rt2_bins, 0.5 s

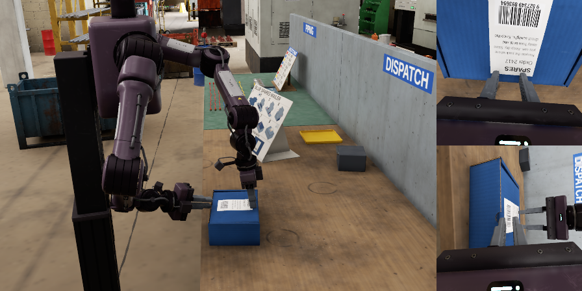R 254 -99 96, 93 23 -29, 30 -3 95, 11. L 398 -126 91, 13 -4 -99, 29 96 0, 36. Base. Camera 0 -1389 759, 21 92 -34, 97 -24 -4

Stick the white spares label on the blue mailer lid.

0 121 128 98 112 129 131 227 120 130 127 128 128 128 172 128 128 128
